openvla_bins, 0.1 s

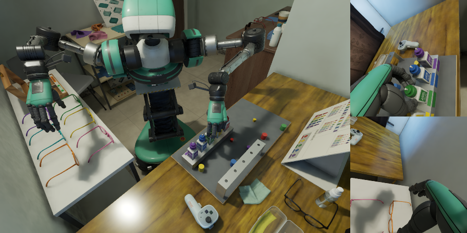R -419 -1 643, 5 71 70, 22 68 -70, 96, tips 15 -12 123, 21 106 124, 4 106 125, -13 107 122, -28 104 102. L 153 60 763, 5 70 71, 11 -71 69, 31, tips 15 -24 124, 24 -70 125, 6 -70 125, -10 -40 66, -21 -39 60. Base. Camera 706, -5 -71 -70

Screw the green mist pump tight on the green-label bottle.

128 128 128 128 128 128 255 128 128 128 128 128 128 128 128 128 128 128 128 128 128 128 128 128 128 126 98 98 84 128 128 128 128 128 128 128 128 128 128 128 128 128 128 128 128 128 128
